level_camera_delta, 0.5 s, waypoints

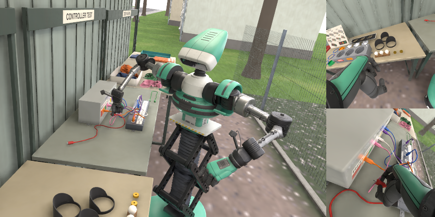R -249 756 1677, -14 99 -8, 12 10 99, 3, tips 18 34 106, 18 58 108, 7 45 61, -10 43 55, -22 42 50. L 258 605 842, -9 95 28, 95 -1 32, 12, tips 17 -28 106, 17 -66 108, 7 -44 74, -9 -40 66, -21 -39 60. Base. Camera 1646, 5 36 93, 99 -13 0

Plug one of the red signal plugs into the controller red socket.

R475504505500495504497t501512494i502489495m500500500r500500500l500500500 L500500500t500500500i501500500m500500500r500500500l500500500 B500500500
